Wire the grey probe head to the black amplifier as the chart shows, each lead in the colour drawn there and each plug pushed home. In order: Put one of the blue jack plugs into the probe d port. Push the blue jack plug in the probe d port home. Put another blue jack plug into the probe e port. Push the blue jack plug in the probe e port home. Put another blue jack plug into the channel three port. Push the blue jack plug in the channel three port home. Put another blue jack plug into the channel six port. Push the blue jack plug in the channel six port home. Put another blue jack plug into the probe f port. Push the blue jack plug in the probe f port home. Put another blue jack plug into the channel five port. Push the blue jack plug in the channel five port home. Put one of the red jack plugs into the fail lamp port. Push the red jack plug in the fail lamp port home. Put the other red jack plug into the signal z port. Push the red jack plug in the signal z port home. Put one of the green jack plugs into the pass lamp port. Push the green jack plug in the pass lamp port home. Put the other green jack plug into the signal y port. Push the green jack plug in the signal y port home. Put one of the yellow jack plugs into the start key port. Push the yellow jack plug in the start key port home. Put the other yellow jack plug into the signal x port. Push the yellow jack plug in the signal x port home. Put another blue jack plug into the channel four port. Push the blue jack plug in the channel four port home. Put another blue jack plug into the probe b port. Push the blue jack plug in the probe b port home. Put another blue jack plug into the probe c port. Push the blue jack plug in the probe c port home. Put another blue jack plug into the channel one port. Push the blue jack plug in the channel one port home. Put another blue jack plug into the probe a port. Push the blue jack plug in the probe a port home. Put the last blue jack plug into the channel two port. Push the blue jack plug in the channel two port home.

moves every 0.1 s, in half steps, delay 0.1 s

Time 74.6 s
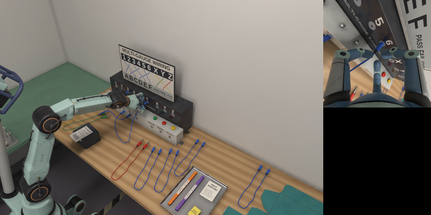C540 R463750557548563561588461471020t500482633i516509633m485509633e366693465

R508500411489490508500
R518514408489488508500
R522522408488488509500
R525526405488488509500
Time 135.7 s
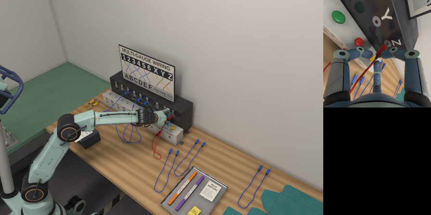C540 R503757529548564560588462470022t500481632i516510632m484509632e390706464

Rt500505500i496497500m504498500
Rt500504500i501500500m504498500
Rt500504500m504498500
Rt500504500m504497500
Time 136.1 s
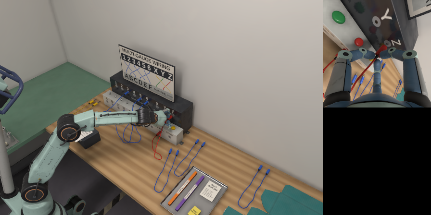C540 R503757529548564560587462470012t500487632i514508633m489507633e390706464

Rt500504500m504497500
Rt500499500i499500500m500499500
Rt500503498i494497497m505497496
Rt500508495i489494493m510494492
Rt500509494i488493492m511493491
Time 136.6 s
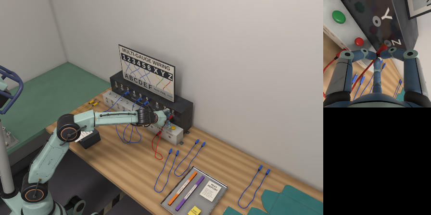C540 R503757529548564560587462470008t500490632i514508632m491505633e390706464

Rt500505497i493496496m507496495
Rt500503498i496498499m505497497
R500500502i497498499
R503498504i498499500
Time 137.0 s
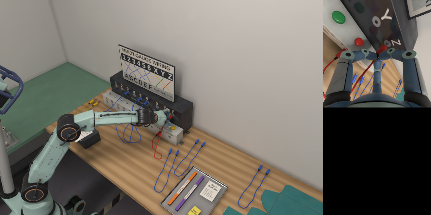C540 R503757529548564560587462470004t500491632i509505629m492505632e390706464

R505498505t500504498m506496496
R508500509t500505497i498499499m507495495
R508500511i498499499m508495495
R509500512t500506496i497498498m508495494
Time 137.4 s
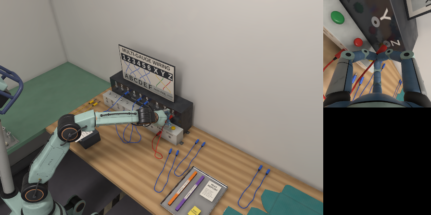C540 R504756530548564560588462470002t500491632i507504629m492505632e391707465

R509502514m509494494
R511502514t500507496i497498498
R513504516m510494493
R513504516t500508496i496498498m511493493
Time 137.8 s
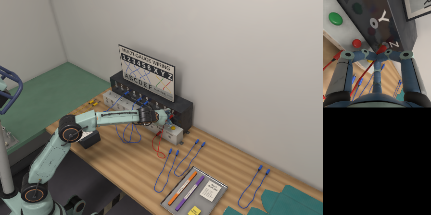C540 R505756531548564560588462470002t500491631i506504628m492505632e393708465

R512502516
R509502514t500509495i495497497m512493491
R509502512
Rt500510494i494496496m514492490
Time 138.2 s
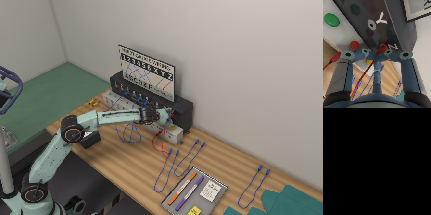C540 R506756532548564560588462470001t500491631i506504628m492505632e394709466

hold
hold
hold
R503502505
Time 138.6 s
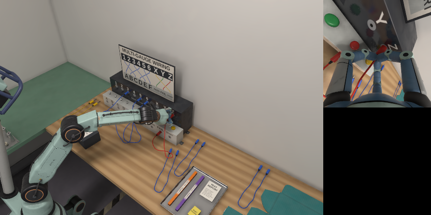C540 R506756532548564560588462470001t500491631i506504628m492505632e394709466

R498502500t500509494m513492490
R498502500t500506496i497498498m509494493
Rt500498499i503501502m501499498
Rt500493501i507504504m495502500
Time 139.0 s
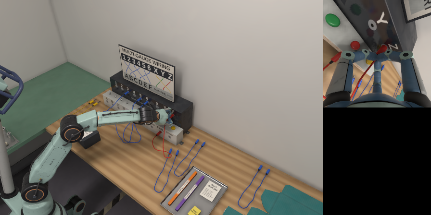C540 R505756532548564560588462470001t500491632i506504628m492506632e393708466

Rt500493501i508504505m494502501
R500500500t500494501i508505505m494502501
Rt500498501i507504505m497501501
Ri507504505m499500500
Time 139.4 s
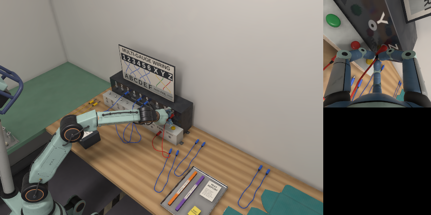C540 R505756532548564560588462470014t500484632i511506630m486508633e393708465

Rt500496500i511506505m497502500
R499496496i512507505
R492488489i511506504
R477470478i500500499
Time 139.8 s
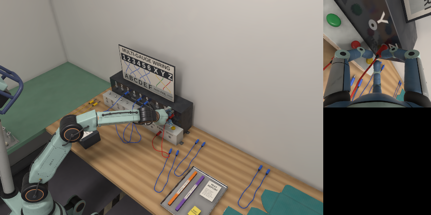C540 R505756532548564560588462470026t500480633i521512635m483509633e392707465

R462460473498502502500i496498498
R434468487497506505500i495497498
R409484507495508505500
R394498522493508506500
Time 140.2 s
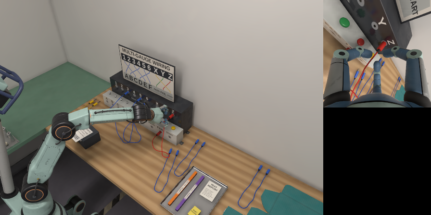C540 R494749528549566557587463468025t500480633i518511633m483510633e379698462

R394508528493508506500
R398512531495508505500
R394512532495508505500
R396512532495508507500
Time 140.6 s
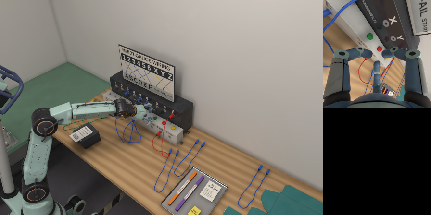C540 R471751534550569552586464464024t500480633i518510633m483510633e362690459

R396512532495508507500
R396512532493508508500
R394512532495508507500
R396512532495508507500
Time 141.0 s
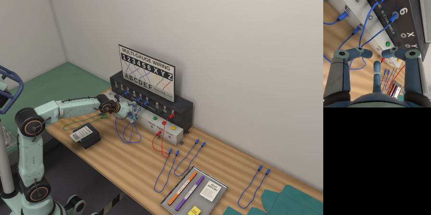C540 R448753541551573546585466460024t500480633i518510633m483510633e352687454

R398512531495508507500
R396512532495510507500
R396512532495510507500
R396514532495508507500
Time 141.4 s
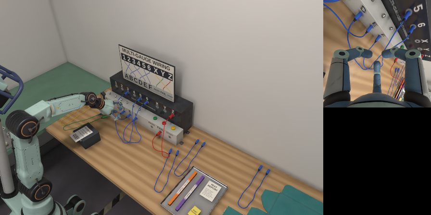C540 R425756547551576539583468455024t500480633i518510633m483510633e350686449

R396514532496508509500
R398512531496508509500
R396512532495508507500
R395514534497508507500
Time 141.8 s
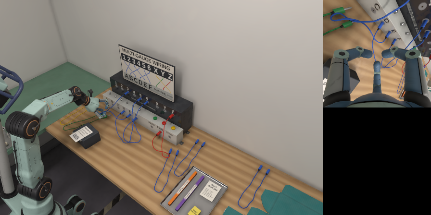C540 R402759554550580534582470451024t500480633i518510633m483510633e352686451

R397514534498508509500
R396514532496508509500
R398514531496508509500
R396514532495510507500
